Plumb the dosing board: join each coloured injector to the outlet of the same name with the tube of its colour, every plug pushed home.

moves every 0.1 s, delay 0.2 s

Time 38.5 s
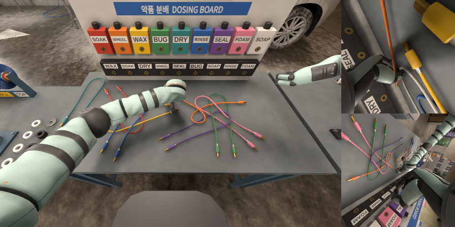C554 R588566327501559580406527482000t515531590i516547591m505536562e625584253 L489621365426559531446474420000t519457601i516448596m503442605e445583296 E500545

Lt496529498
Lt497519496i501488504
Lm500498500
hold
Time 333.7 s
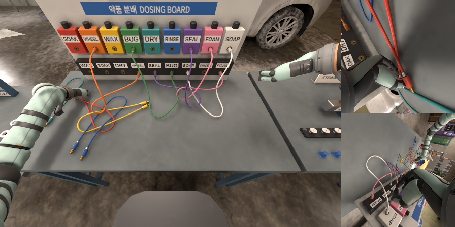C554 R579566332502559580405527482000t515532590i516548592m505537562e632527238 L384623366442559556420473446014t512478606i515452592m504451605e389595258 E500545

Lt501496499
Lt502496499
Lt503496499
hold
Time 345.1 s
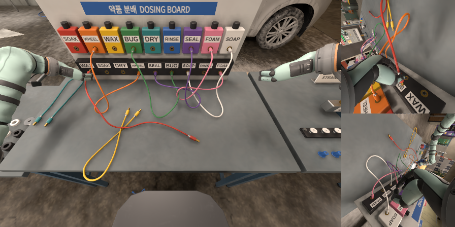C554 R579566332502559580405527482000t515532590i516548592m505537562e632527238 L407594367497559581405473517005t516463603i515445594m503446607e385579268 E500545

L527506513
L516500513500500500500
L507498507
hold
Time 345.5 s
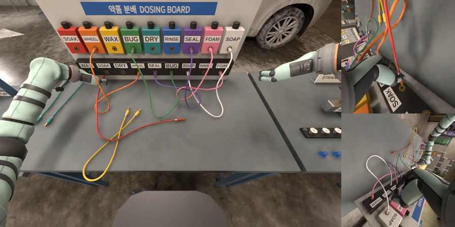C554 R579566332502559580405527482000t515532590i516548592m505537562e632527238 L417606374497559580405472517005t516463603i515445594m503446607e392585273 E500545

L500498499
hold
L500498500
L498497503501504500500
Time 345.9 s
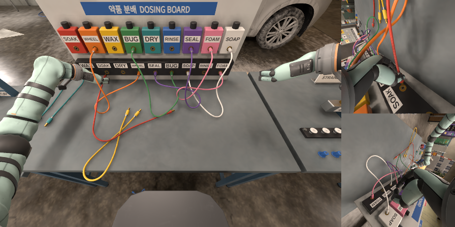C554 R579566332502559580405527482000t515532590i516548592m505537562e632527238 L418606375497559580405473517005t516463603i515445594m503446607e394585275 E500545

L497497505501507499500
L498497505500505499500
L499498504500502500500
L500499503
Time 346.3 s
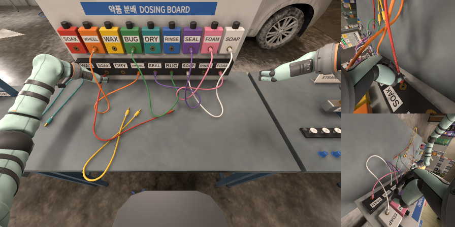C554 R579566332502559580405527482000t515532590i516548592m505537562e632527238 L417606377502559581406473522005t516463603i515445594m503446607e395584277 E500545

L500498503
L500498503
L500498503
hold
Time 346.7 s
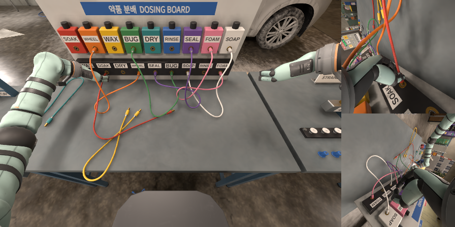C554 R579566332502559580405527482000t515532590i516548592m505537562e632527238 L417606379503559581407473523005t516463603i515445594m503446607e397582279 E500545

hold
hold
L500499502
L500499505
L500499506
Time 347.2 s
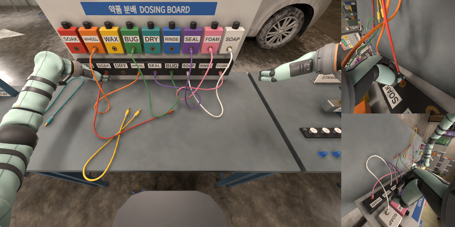C554 R579566332502559580405527482000t515532590i516548592m505537562e632527238 L417606380503559581407473523005t516463603i515445593m503446607e398582281 E500545

L499500507t501473483
L498501506
L498500507t500473483i501506499
L497501508t498473483
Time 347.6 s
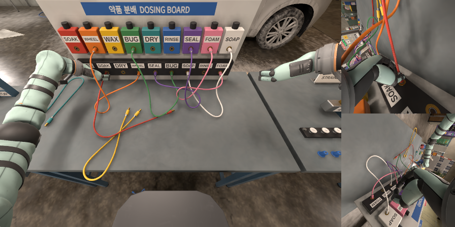C554 R579566332502559580405527482000t515532590i516548592m505537562e632527238 L417606382503559581407473524005t516463603i515445593m503446607e400581283 E500545

L497501510
L497502511t497474483
L497502512
L497501509
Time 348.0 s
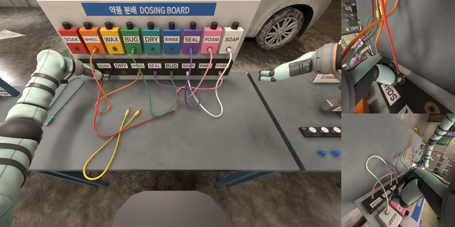C553 R579566333502559581405527482000t515532590i516548592m505537562e632527240 L417606384504559581407473524005t517461602i516443592m503444607e401580286 E500545

hold
hold
L498501504
L498500500
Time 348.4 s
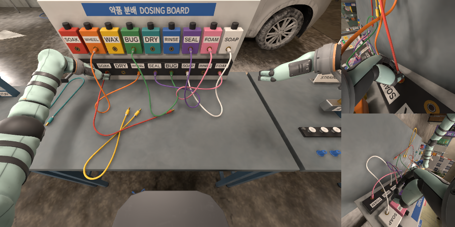C553 R579566333501559581405527482000t515532590i516548592m505537562e632527240 L416606386504559581407473525005t516460601i516441592m503443607e402579288 E500545

L499499497
L499499495
L499498495
Lt502476484
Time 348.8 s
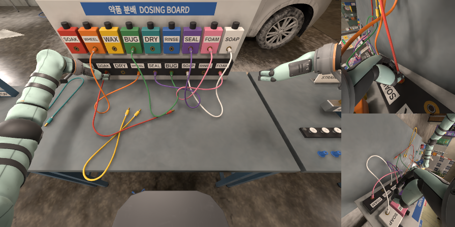C554 R579567333502560580405527482000t515532590i516548592m505537562e632527239 L417606384504559581407473524005t516460602i515442593m503443608e401580284 E500545

hold
Lt501475484
Lt498492496i500501500m500501500
Lt496521502m500501500
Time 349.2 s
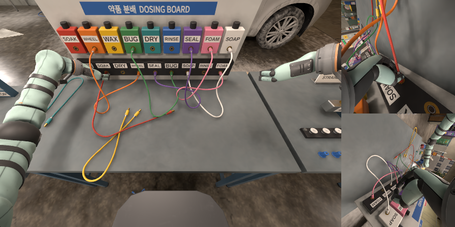C554 R579567332502560580405527482000t515532590i516548592m505537562e632527237 L417606382503559581407473523005t516461602i515442594m503444608e400580282 E500545

Lt498523501m500501500
Lt501524501i500501500
Lt501516500
Lt500507500
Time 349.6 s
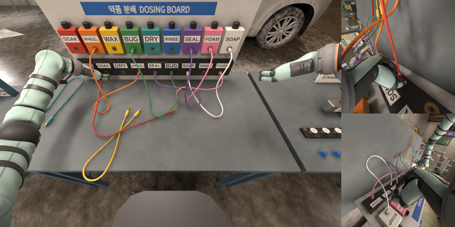C554 R579566332502559580405527482000t515532590i516548592m505537562e632527237 L417606382503559581407473523023t513478604i515442594m502443608e400581282 E500545

Lt499501500
hold
Lt500498500
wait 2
L495491493t499510498i500504497m502521478
L490482486t499512495m503521454
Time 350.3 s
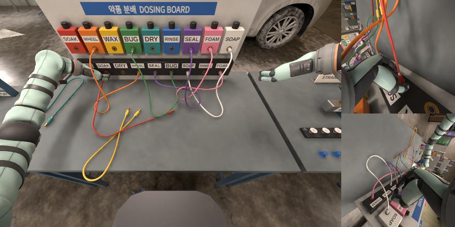C554 R579567332502559580405527482000t515532590i516548592m505537562e632527238 L417606382503559581407473523032t514486604i515441594m502442608e400581282 E500545

L482475478t499509495
L477471474t499502494
L479467473t500497493
L483464473t500496493
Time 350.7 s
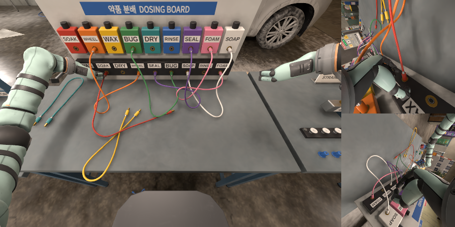C554 R579567332501560580405527482000t515532590i516548592m505537562e632527237 L414601378503559581407473523028t513495601i515445592m505465575e394580278 E500545

L487461474t500496495
L489460474499499499500t500496497
L485465472498498499500t500495498
L477474470498497498500t500496499
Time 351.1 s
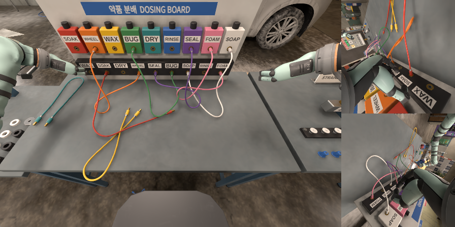C554 R579566332502559580405527482000t515532590i516548592m505537562e632527238 L405585366503559581407473523025t513492592i515445591m505463563e384574269 E500545

L468483468497495497500t501495500
L463490466496494497500t501496500
L460494465495494497500t501496500
L458495464495494497500t500495500
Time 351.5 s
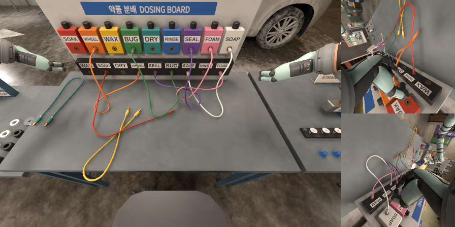C554 R579566332501559580405527482000t515532590i516548592m505537562e632527238 L395573353500561579405476518020t513486590i515445591m505463563e376567258 E500545

L458496464495494497500t500495500
L459497464495493497500t500495500
L461499463494492497500t501495500
L464501461493491497500t501496500
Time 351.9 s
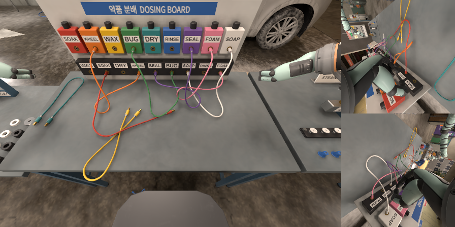C554 R579566332501559580405527482000t515532590i516548592m505537562e632527238 L379572340496566575403480512015t514481591i515445591m505463563e370562244 E500545

L469504458492489496500t501496500
L473508455491488495500t500497500
L475510453490487495500t500497500
L476511452490486494500
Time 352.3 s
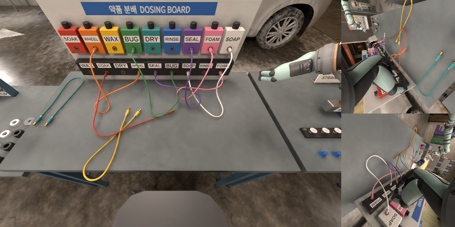C554 R579566332502559580405527482000t515532590i516548592m505537562e633527238 L361573321490574567401487499009t515475591i515445591m505463563e367560231 E500545

L477512452490485494500t500498500
L478513452489485494500t500498500
L478513452489486494500
L477512452489486494500t500498500
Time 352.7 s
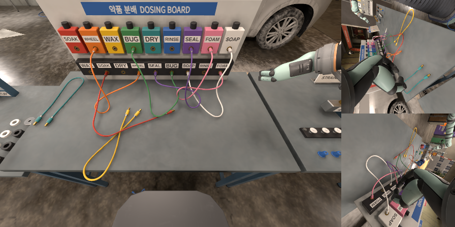C554 R579566332502559580405527482000t515532590i516548592m505537562e633527238 L350579301484583553402494480006t515473591i515445591m505463563e367562216 E500545

L477512452489485494500t500498500
L478513453490485494500t500500499i500502499
L479516454490485494500t501493495i502510496m500500498
L482518457489485494500t499498500i500504501m499500500
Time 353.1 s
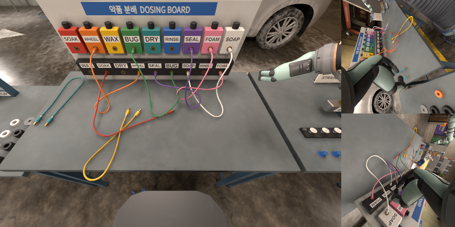C554 R579566332502559580405527482000t515532590i516548592m505537562e633527239 L340585280483592535408498460004t515471591i515445591m505463563e369562205 E500545

L489524464488484494500i500503501
L496530470487483493500t500498499i500503499m500500501
L503535475487482493500t502487492i503513492m501500498
L507539479487482493500t500499499i500502499m501500500
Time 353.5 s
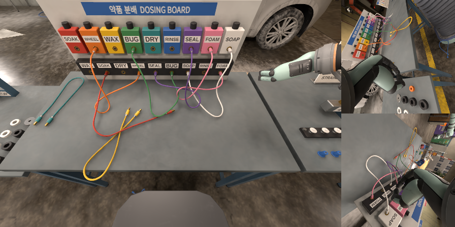C554 R579566332502559580405527482000t515532590i516548592m505537562e633527239 L332594261486598516420498440000t515468590i515451591m505464562e372562197 E500545

L509541482487481492500t499504503i499497503m500500501
L509542483487481492500
L509543483487481493500
L509543483487482493500
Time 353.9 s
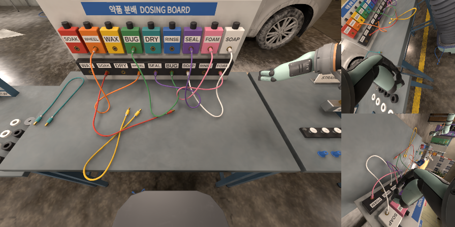C554 R579566332502559580405527482000t515532590i516548592m505537562e632527239 L334610252495600496436493423000t515465588i516455589m506464561e374566191 E500545

L509543483487482492500t500501500
L510543484487481492500
L512543486488481493500
L513544490488482493500
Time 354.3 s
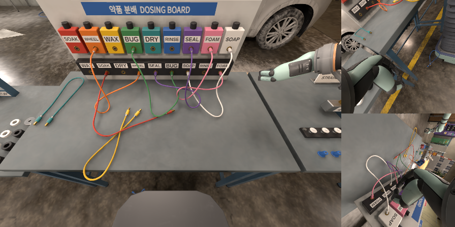C554 R579567333502559580405527482000t515532590i516548592m505537562e632527239 L339632243513596474462481409000t514468591i515452592m505464563e376572190 E500545

L516545496487482493500
L519546501487482493500
L521547505488482493500
L522547506488482494500
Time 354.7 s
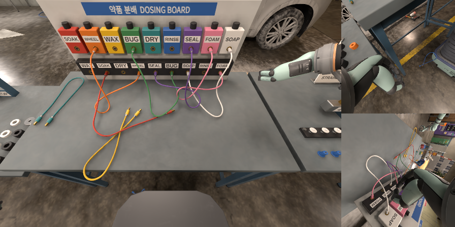C554 R579567333502559580405527482000t515532590i516548592m505537562e632527239 L345653239533587462486465407000t514469590i515452592m505464563e378580193 E500545

L522547507488483494500
L522546507489483493500
L520541506490485494500
L517533504491487496500
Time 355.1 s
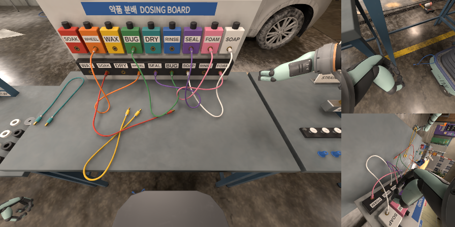C554 R579567332502560580405527482000t515532590i516548592m505537562e632527239 L354671241551576459504450413000t514469590i515452592m505464563e381592202 E500545

L512524503493491497500
L508516502496494498500
L504507501
hold
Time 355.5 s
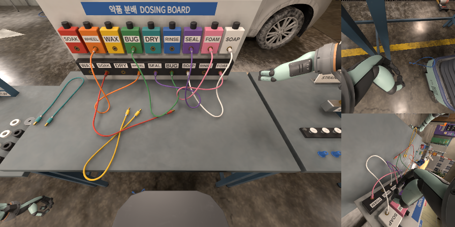C554 R579566332502559580405527482000t515532590i516548592m505537562e632527239 L363689244567563461517436425000t514469590i515452592m505464563e385602214 E500545

hold
L500499499
R500498499 L500501499
Re500505501 L500504499499500500500e501506500
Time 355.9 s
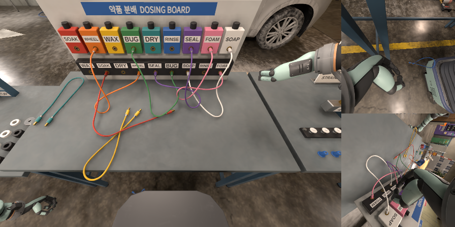C554 R579566332502559580405527482000t515532590i516548592m505537562e632527239 L364692244568562462518435426000t514469590i515452592m505464563e386603216 E500545

R500498499e500509500 L500507499e501511497
R501498499e500512500 L500510499e501514497
R501496499e500513500 L500512499e501515498
Re500516501 L500514499e501518499
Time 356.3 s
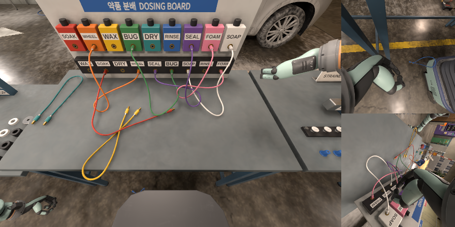C554 R579564331502560580405527482000t515532590i516548592m505537562e632526237 L364691242568562461518434427000t514469590i515452592m505464563e386603215 E500545

R500497498e500519501 L500516499e501520498
Re500521502 L500518499e501521498
Re500522503 L500519499e500522498
Re500522505 L500519500e500522498
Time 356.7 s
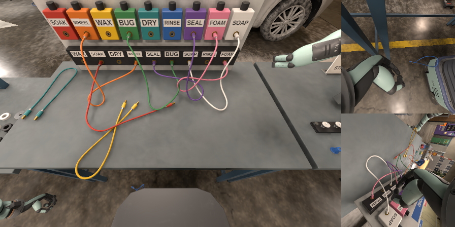C556 R579555326502560580405527482000t515532590i516548592m505537562e632524232 L364689237568562461518434427000t514469590i515452592m505464563e387602210 E500545

Re500523506 L500518500e501521499
R500498499e500522507 L500517500e501520499
Re499520507 L500516500e500519499
Re500519507 L501514500e500517499
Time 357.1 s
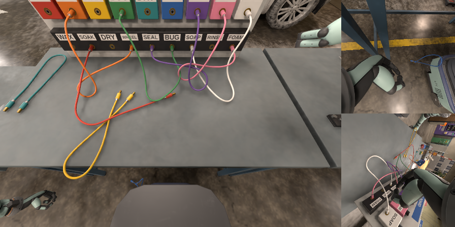C560 R579542319502560580405527482000t515532590i516548592m505537562e632522227 L364686230568562461518434427000t514469590i515452592m505464563e387599202 E500545

R500499499e500517507 L501512500e501514499
Re500513507 L500509500e501512500
R501500499 L500506500e501509500
hold
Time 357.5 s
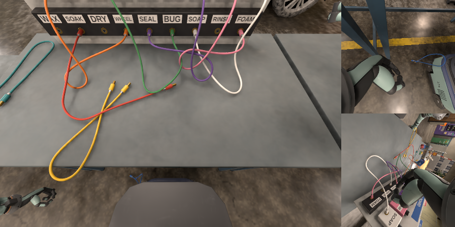C563 R579532313502559580405527482000t515532590i516548592m505537562e632520223 L364682224568562461518434427000t514469590i515452592m505464563e387596195 E500545

L500500500501500500500
hold
hold
hold
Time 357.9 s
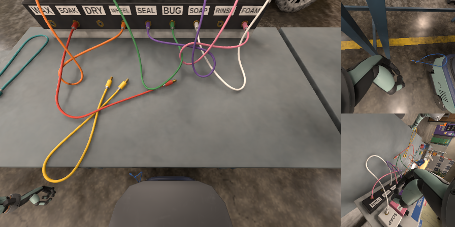C563 R579528311502559580405527482000t515532590i516548592m505537562e632519222 L364681223568562462518435426000t514469590i515452592m505464563e387595193 E500545

hold
L510505501498495500500
L521511503495490501500
L530517505493486501500
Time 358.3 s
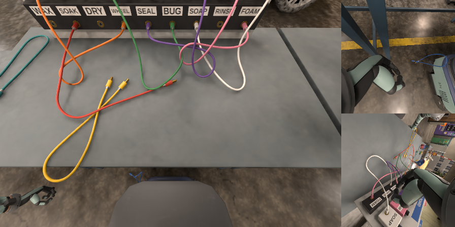C563 R579529311502559580405527482000t515532590i516548592m505537562e632519223 L364681223568562462518435426000t514469590i515452592m505464563e387595193 E500545

L537521506492483501500
L540523507491482501500
L540523508491482501500
L541521508493484501500
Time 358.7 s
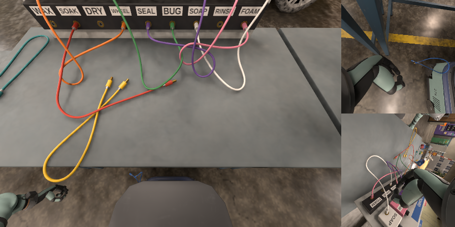C563 R579529311502559580405527482000t515532590i516548592m505537562e632519223 L374688225573560468530429436000t514469590i515452592m505464563e392598188 E500545

L542520507494486501500
R500499499 L543518507494488500500
L543517507495490500500
L543516508497492501500
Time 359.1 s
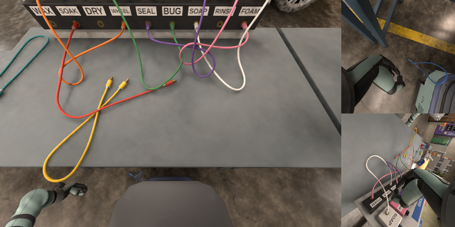C563 R579529311502559580405527482000t515532590i516548592m505537562e632519223 L395699230579558482547423457000t514469590i515452592m505464563e399602184 E500545

L544515508497493501500
L544515507497493500500
L542516506497494500500e525515503
L537515504498495500500
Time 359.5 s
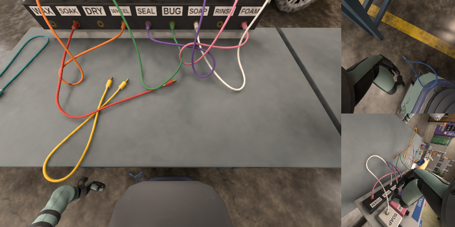C563 R579529311502559580405527482000t515532590i516548592m505537562e632519223 L412706233581558488552421468000t514469590i515452592m505464563e407607184 E500545

L530514502499497500500
L522511500499499500500
L514507500
L506503500
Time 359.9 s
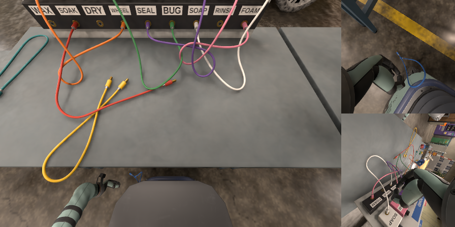C564 R579529311502559580405527482000t515532590i516548592m505537562e632519223 L431713235582557493554420476000t514469590i515452592m505464563e416613185 E500545

hold
L500499499
hold
Lt500508508i502506501m499505503
Lt499510510i502499504m499501507
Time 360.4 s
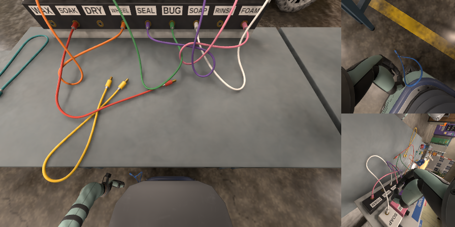C563 R579529311502559580405527482000t515532590i516548592m505537562e632519223 L435715235582557493554419476000t514469590i515452592m505464563e419614186 E500545

Lt499509509i501498505m499494513
Lt499506505i500494505m500493513
Lt499505504i500495505m500491513
Lt500504503i501495505m500490512
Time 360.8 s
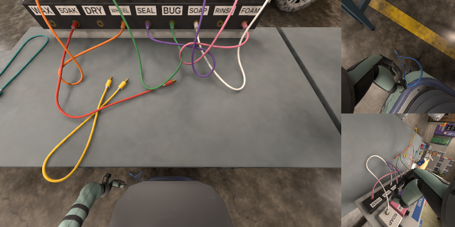C563 R579529311502559580405527482000t515532590i516548592m505537562e632519223 L435715235582557493554419476009t513479601i517452596m504463573e419614186 E500545

Lt500503502i501495504m500491510
Lt500502501i501494504m500494508
Li500494503m500496507
Li500495502m499497506
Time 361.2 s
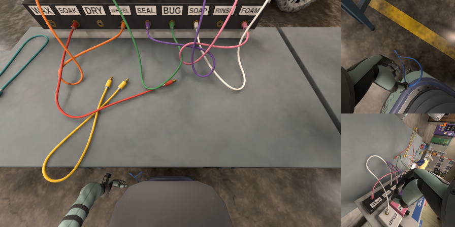C563 R579529311502559580405527482000t515532590i516548592m505537562e632519223 L435715235582557493554419476022t513483604i518445602m504452588e418614186 E500545

Lm499496506
Lm500496506
Lm500496506
Lm500495505
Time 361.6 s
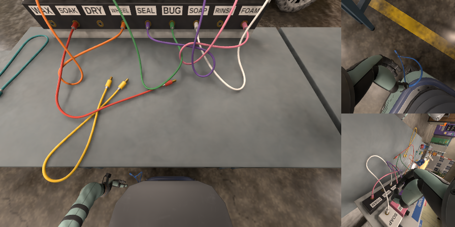C563 R579529311502559580405527482000t515532590i516548592m505537562e632519223 L435715235582557493554419476028t513484604i518440605m504448595e418614186 E500545

Lm500495505
L500500500m500495504
hold
Lm500499501
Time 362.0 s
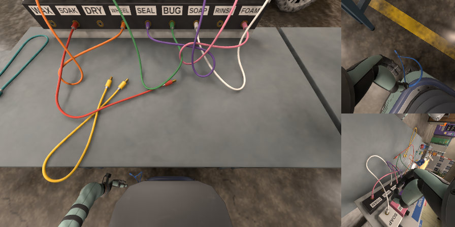C563 R579529311502559580405527482000t515532590i516548592m505537562e632519223 L435715235582557493554419476032t513484604i518439605m504441604e418614186 E500545

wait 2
L503502500
L507505499
L511507498
L514508498500500501500
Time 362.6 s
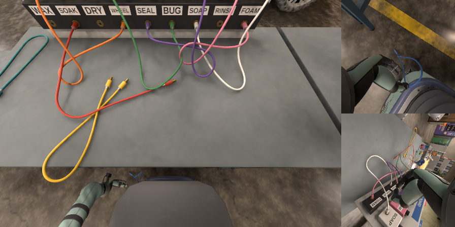C563 R579529311502559580405527482000t515532590i516548592m505537562e632519223 L435716236582557493554419476033t513484604i518439605m504439605e419614187 E500545

L515509499
L515509498
L512508498
L510507499
